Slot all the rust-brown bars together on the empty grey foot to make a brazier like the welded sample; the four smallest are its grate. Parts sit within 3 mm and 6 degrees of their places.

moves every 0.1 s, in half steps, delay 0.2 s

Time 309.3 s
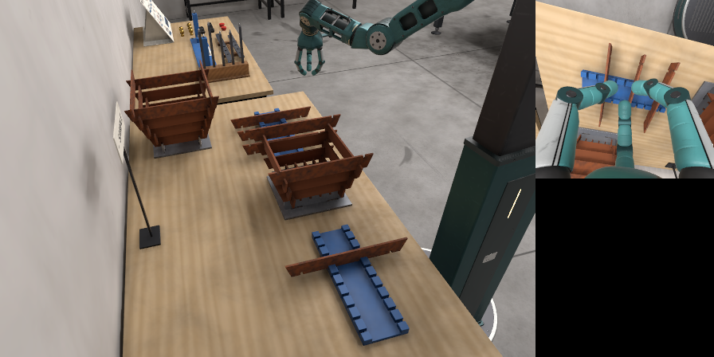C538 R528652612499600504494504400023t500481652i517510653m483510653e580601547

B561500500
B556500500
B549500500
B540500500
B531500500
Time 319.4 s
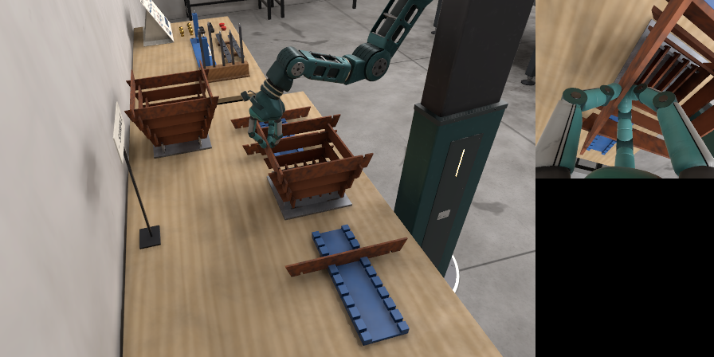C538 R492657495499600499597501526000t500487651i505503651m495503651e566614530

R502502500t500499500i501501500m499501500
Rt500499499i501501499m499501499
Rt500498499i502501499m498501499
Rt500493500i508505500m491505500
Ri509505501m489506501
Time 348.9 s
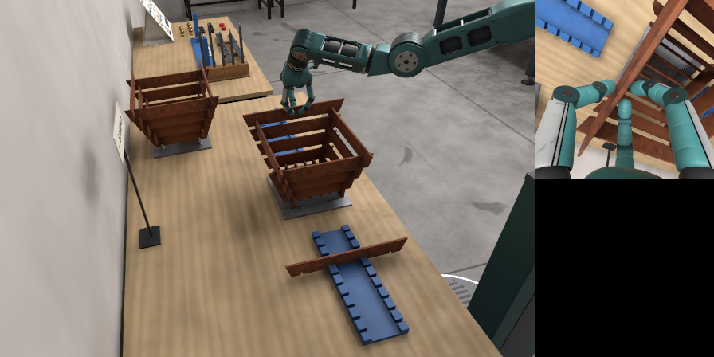C538 R513651533499600502526502403022t500477652i516509652m485509651e581595493

hold
hold
R500472500
R501448492
R512448456
R523462418
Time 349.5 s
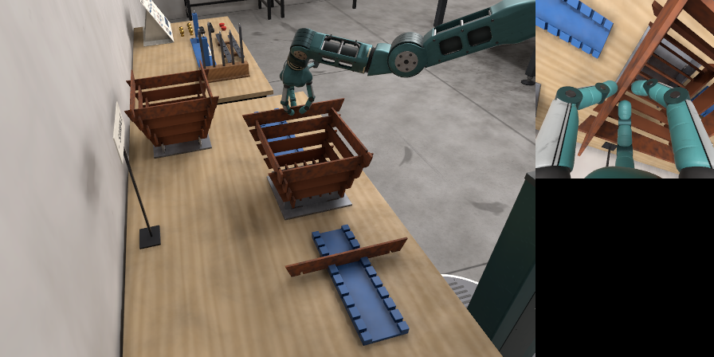C538 R513649533499600502526502403022t500480652i517510653m483510652e581595494

R529476393
R530486383
R532494382
R530502385
R530514385497502496500
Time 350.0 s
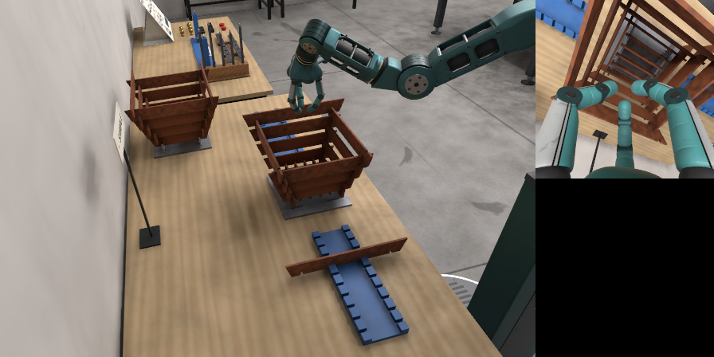C538 R519639512498600502526503403022t500480652i517510653m483510652e585606482

R530522385
R531532387498500498500
R529542389
R527552393
R526558397
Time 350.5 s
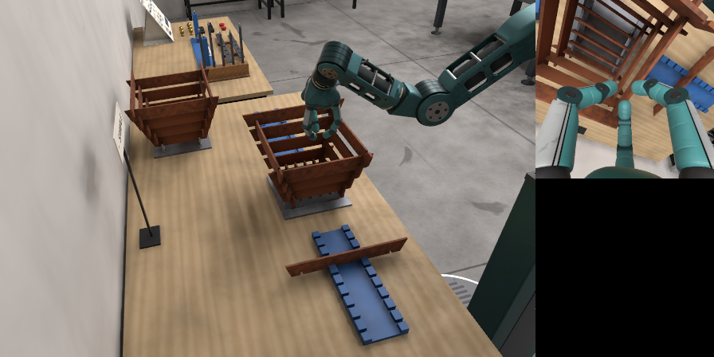C538 R527643480499600502525502403022t500480652i517510653m483510652e591615465

R527564403
R525568406
R523572408
R524576410
R522576412
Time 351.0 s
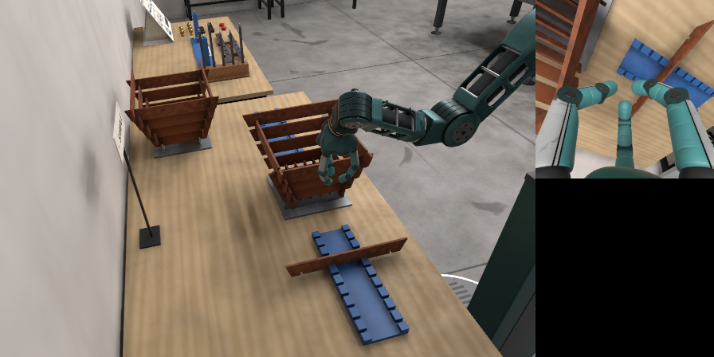C538 R535660452499600502525502403022t500480652i517510653m483510652e600621453

R521572416496500501500
R518566429
R516560443
R509550464
R504538483
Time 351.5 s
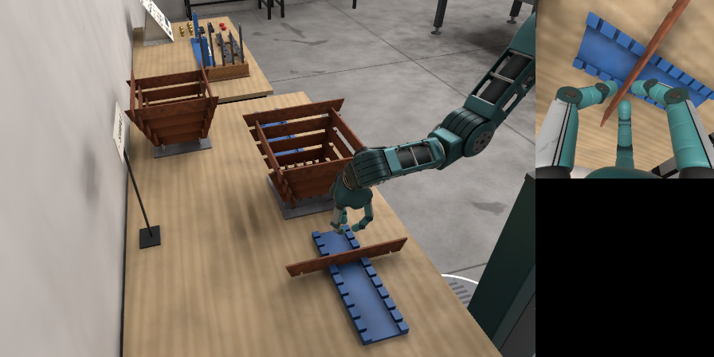C538 R541680429500600501525501403022t500480652i517510653m483510652e604621443

R501522494
hold
hold
hold
R502500500
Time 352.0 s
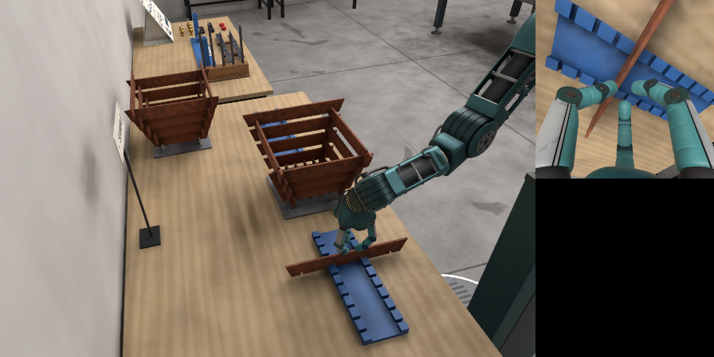C538 R542689424499600500525500403022t500480652i517510653m483510652e603618439

hold
R500500502
hold
hold
R500500500
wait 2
R500514500500498498500
R498528502
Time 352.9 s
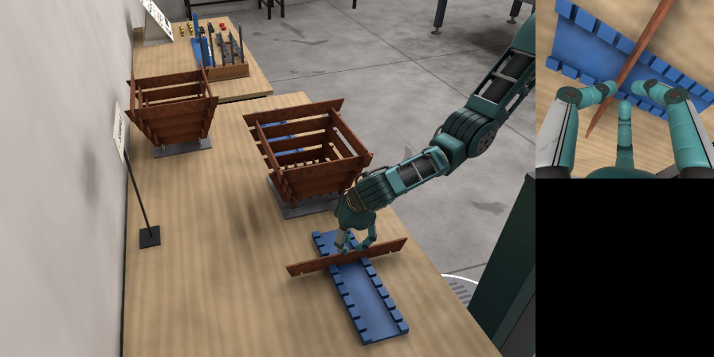C538 R542689424499600500525500403022t500480652i517510653m483510652e603619440

R498532502
R500530500
R500526500
R500520500t500502500i497498500m502499500
R500512500t500505500i495497500m504498500
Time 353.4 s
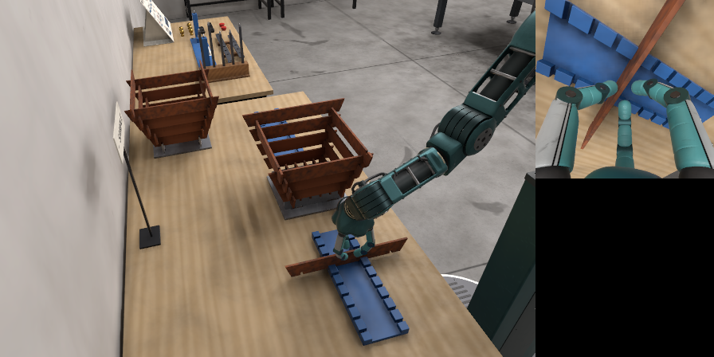C538 R542695424501600500526500403022t500480652i517510653m483510652e600616438

R500506500
Rt500505500i495497500m504498500
Rt500499500i495497500m504498500
Rt500499500i495497500m504498500
Ri494497499m504498500
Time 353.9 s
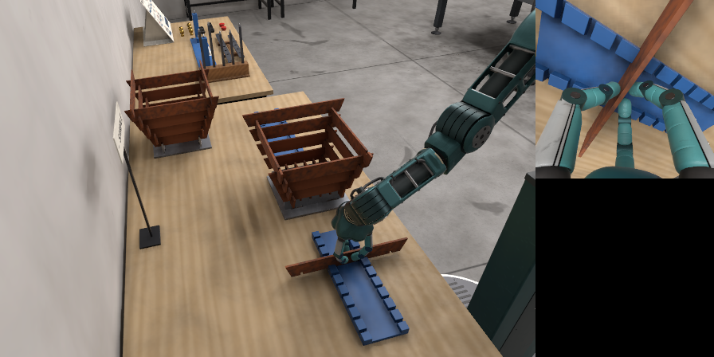C538 R542699424500600500526500403013t500485653i512507653m487508652e599614437

Ri495497499m504498500
Rm504498500
R500500500m504497500
Rt500501500m501499500
Rt500511495i486492491m513493492
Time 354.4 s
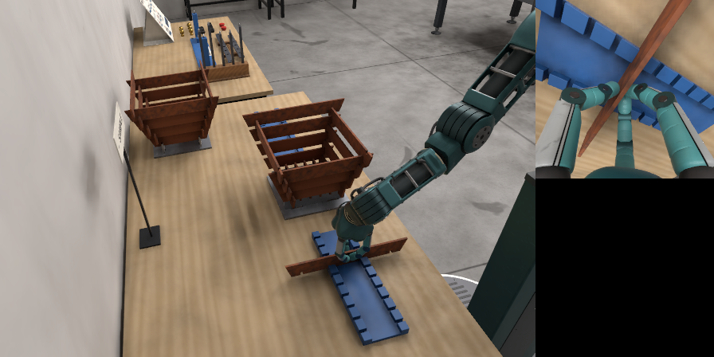C538 R542699424500600500526500403006t500483653i507504653m492505653e599614437

Rt500520489i475485480m524486481
R500496502t500526484i468481471m530482472
R500478500m529483473
R498454500
R495424509
R495396521
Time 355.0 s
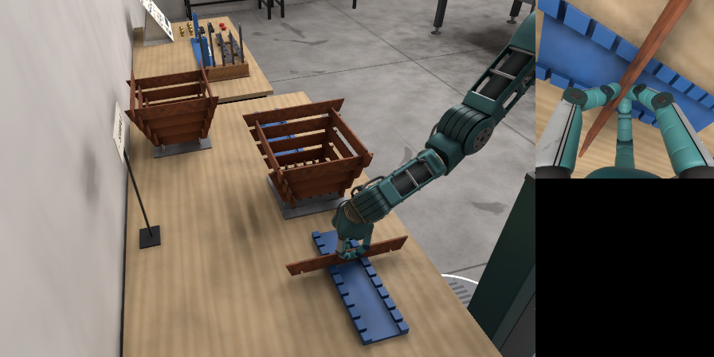C538 R542696424501600500526500403001t500486652i505503652m495503651e600616438

R490384532
R485386538502500502500
R478390542501494506500
R469390541502490512500
R468394547504488516500
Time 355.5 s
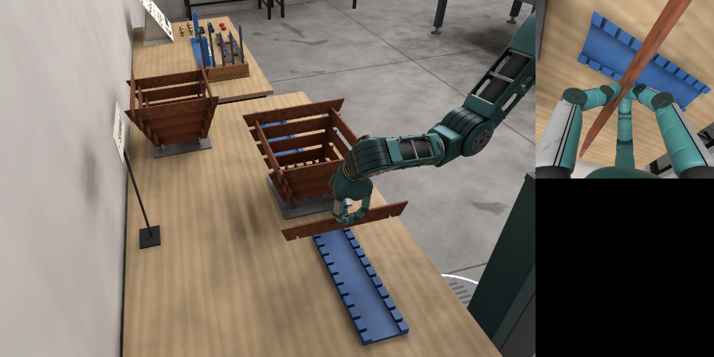C538 R539669432499600500526501404000t500486651i505503652m495503651e603620443

R468398549504488518500
R470404561506492515500
R474412572509496509500
R482438585506500501500
R489466594503506495500
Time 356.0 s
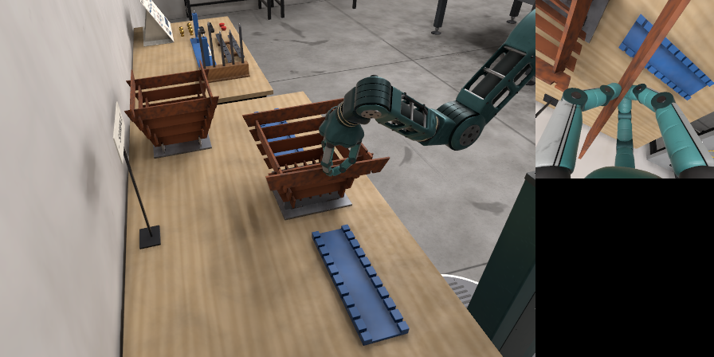C538 R530642446486599503535508407000t500486651i505503652m495503651e599619448

R502498587501510490500
R511520567496512486500
R511530539496512484500
R506528515496510488500
R502514502499506494500
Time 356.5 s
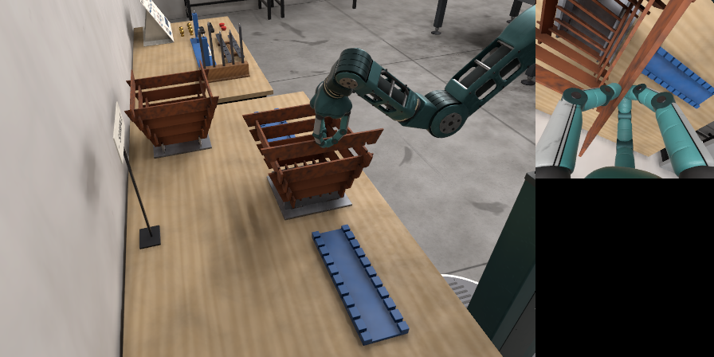C538 R529640468495600504529505404000t500486651i505503652m495503651e594617458

R502502498500502498500
hold
hold
R502494502
hold
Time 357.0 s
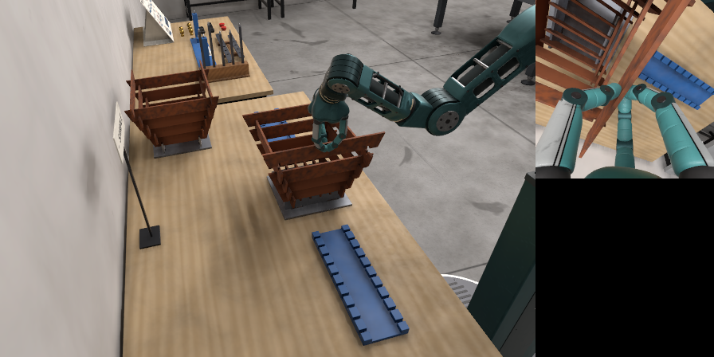C538 R530643469499600503525503403000t500486651i505503652m495503651e593616459

R502498502500500500500
R502502502498500498500
R500502502
R500500502498500498500
R502502500
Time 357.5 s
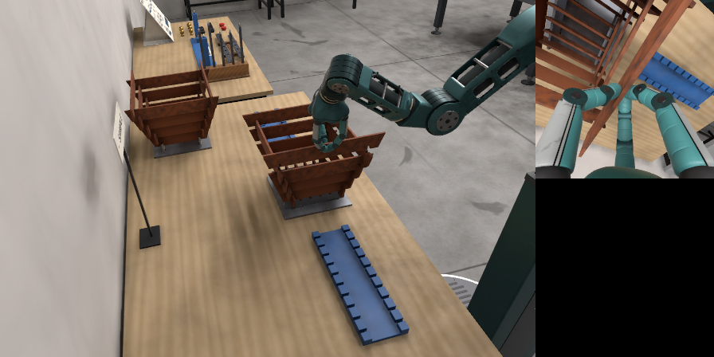C538 R530644469500600501525501403000t500486651i505503652m495503651e593616460

R502504500
R502508498
R499512496
R502512498
R505506505
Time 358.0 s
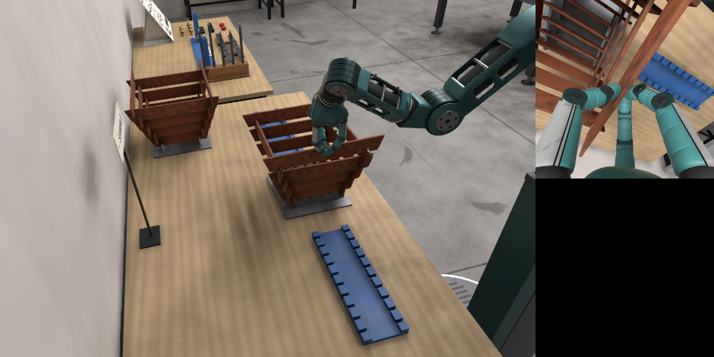C538 R530647469501600501525500403000t500486651i505503652m495503651e593617460

R507500505
R504498497
R501500496
R500500502
R501502504
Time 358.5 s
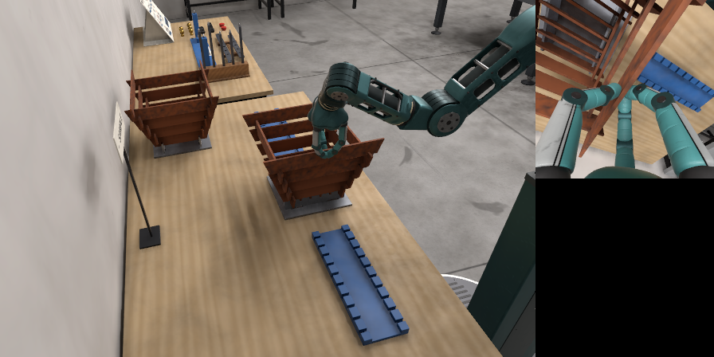C538 R530649469501600501525500403000t500486651i505503652m495503651e594618460

R502504502
R504504499
hold
hold
R502500500t500519489i475486480m523487482
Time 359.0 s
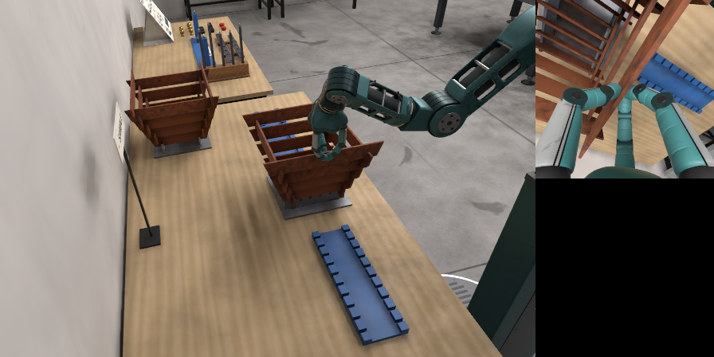C538 R530651469501600501525500403000t500486651i505503652m495503651e595618460

Rt500507497i491495495m508495495
Rt500499500i501500500m499500500
Rt500499500
R502502498t500499499i501501499m499501499
R500502500t500499499i501501499m499501499
Rt500495500i506503500m494503500
Rt500492500i510506500m492505500
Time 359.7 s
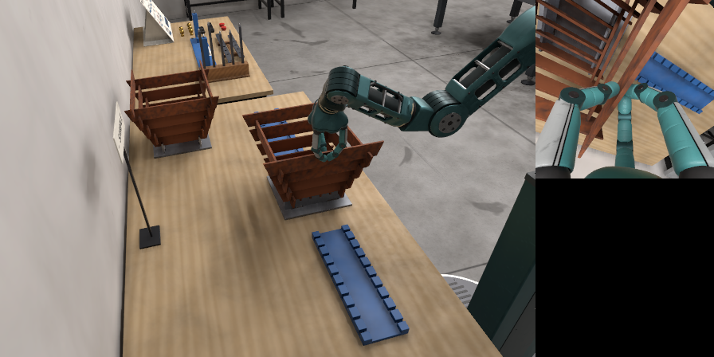C538 R530651469501600501525501403006t500483652i507504652m492505652e595618460

Rt500494501m492504501
Rt500499500
Rt500503500
Rt500504500
hold
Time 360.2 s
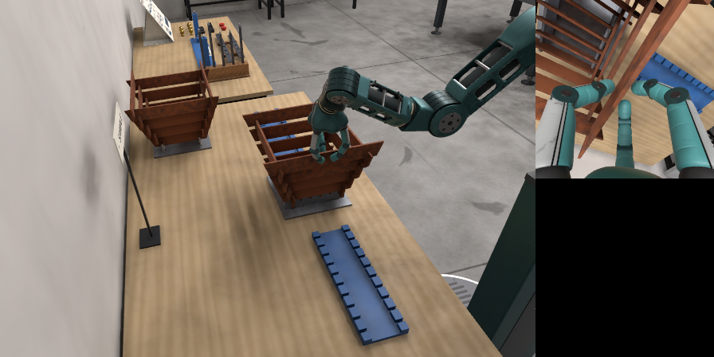C538 R530651469501600501525501403024t500477652i517510652m484509652e595618460

hold
hold
R502476500
R501454496
R503446475501494508500
R504448455506490515500t500497500i503502500m497502500
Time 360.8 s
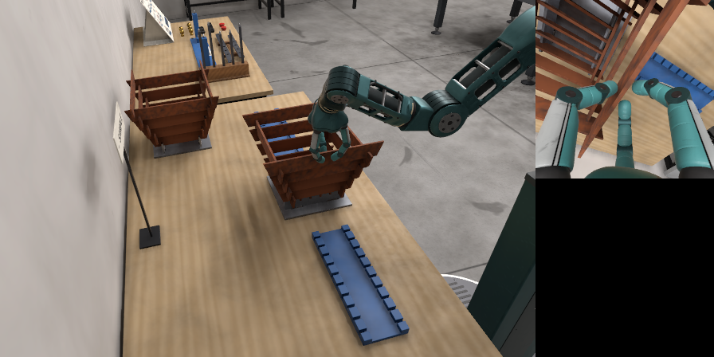C538 R530648469501600501525501403023t500480652i517510652m484510652e594617460

R505452449508488517500t500491500i507504500m492505500
R506458453506488513500t500491500i508504500m492505500
R505470463503492510500
R502480473
R500490488
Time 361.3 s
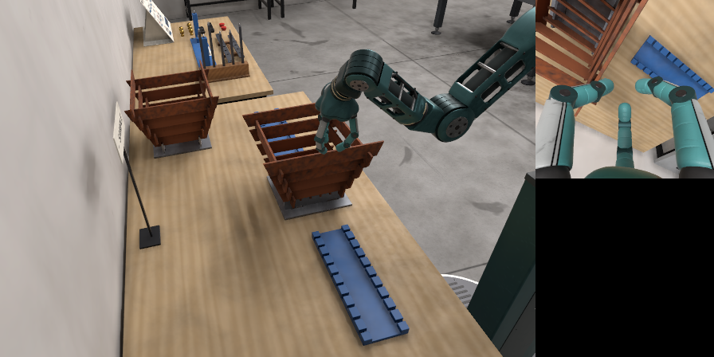C538 R531636459489599505533508406036t500473652i522513652m478513652e596617454

R499496496500500500500
R500500500
hold
R500500500
hold
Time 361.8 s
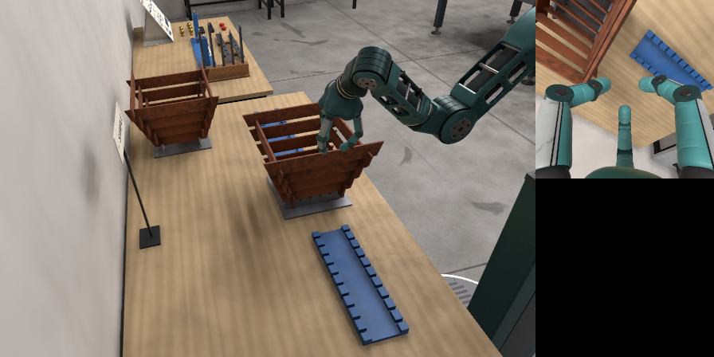C538 R531633455487599505534510407042t500471652i525515652m475514652e596617451

hold
hold
hold
hold
hold
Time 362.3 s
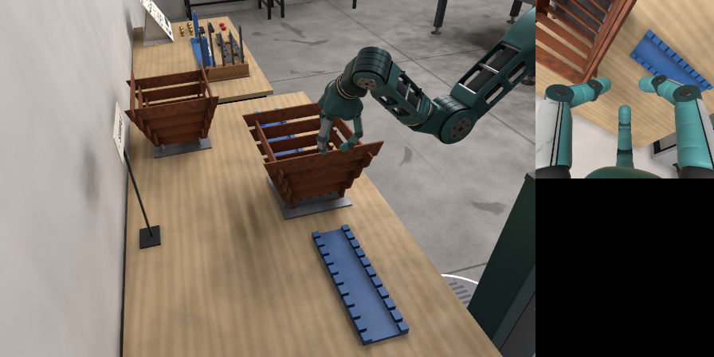C538 R531633455487599505534510407042t500471652i525515652m475514652e596617451

done
